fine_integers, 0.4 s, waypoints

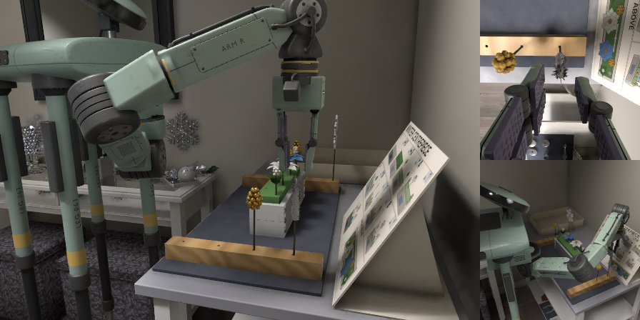R 682 -88 234, -2 0 -100, 98 17 -2, 30. Base. Camera 899 -707 383, -46 86 -22, 88 47 -3
68186,-8802,23352,-20083,-23945,268,3014,0,0,0

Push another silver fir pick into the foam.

68090,-8773,18375,-20066,-23923,270,3015,-19,4,0
